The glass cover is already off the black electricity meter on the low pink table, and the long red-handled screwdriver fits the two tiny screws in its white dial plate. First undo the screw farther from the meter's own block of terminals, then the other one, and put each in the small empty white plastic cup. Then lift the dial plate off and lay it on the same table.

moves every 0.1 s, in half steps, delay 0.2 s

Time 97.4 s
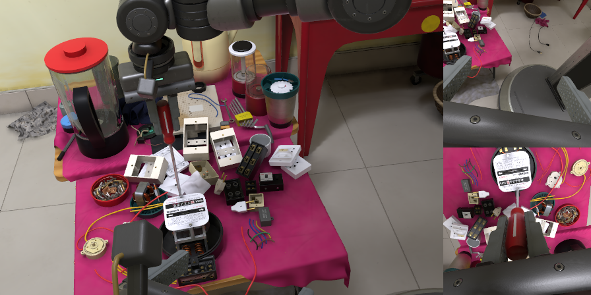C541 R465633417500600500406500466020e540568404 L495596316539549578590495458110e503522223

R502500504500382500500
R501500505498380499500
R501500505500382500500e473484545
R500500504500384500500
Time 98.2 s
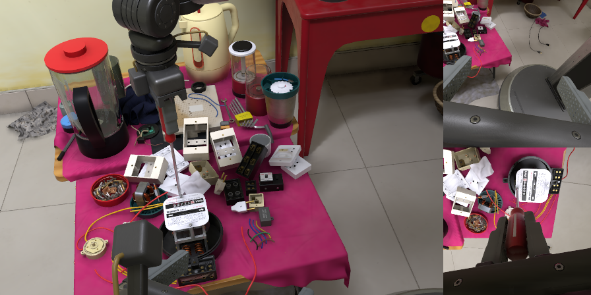C541 R465633419500600500552500414020e531563420 L495596316539549578590495458110e503522223

R495500501500382500500
R495500501500382500500
R496500500500384500500e480474530
R496500500500382500500
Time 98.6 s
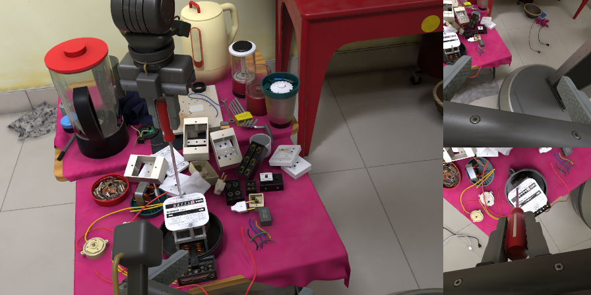C541 R464633419500600500599500486020e526556432 L495596316539549578590495458110e503522223

R495500497500382500500
R495500497500382500500
R496500495500388500500
R498500496500412500500e488488512
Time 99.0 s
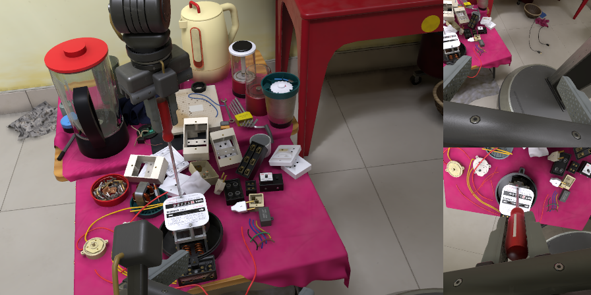C541 R463632419500600500574500567020e521550438 L495596316539549578590495458110e503522223

R499500497500444500500
R501498498500474500500
R500498500500492500500
R500492500
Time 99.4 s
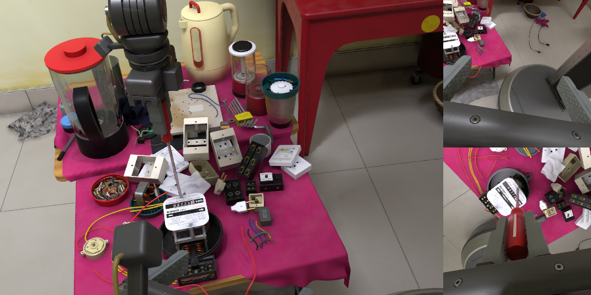C541 R463632418500600500519500598020e518547441 L495596316539549578590495458110e503522223

R500486500500508500500
R501486503500548500500
R501488505500590500500
R502492504500608500500
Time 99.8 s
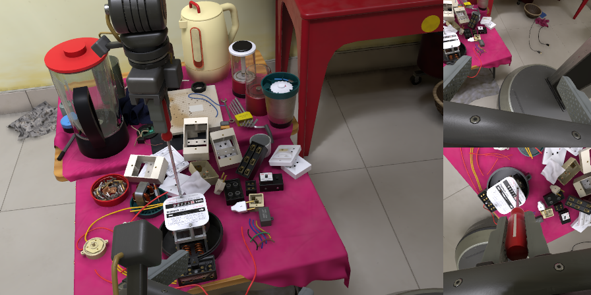C541 R463631418500600500517500599020e518547442 L495596316539549578590495458110e503522223

R503492502500610500500
R504494500500612500500e518524474
R504496500500612500500
R506500501501612498500
